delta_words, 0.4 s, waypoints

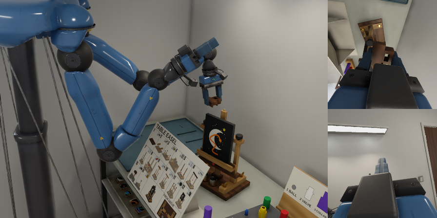R 174 244 1131, 81 -58 7, 8 0 -100, 0. L 242 573 1442, 18 98 -1, 91 -16 39, 54. Base. Camera 943, 1 40 92, 100 -3 0

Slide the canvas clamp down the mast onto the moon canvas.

R right 0 tipaway 0 open 1 L right 28 up 27 near 104 tipnear 1 ccw 19 tipleft 11 close 10 B500500500
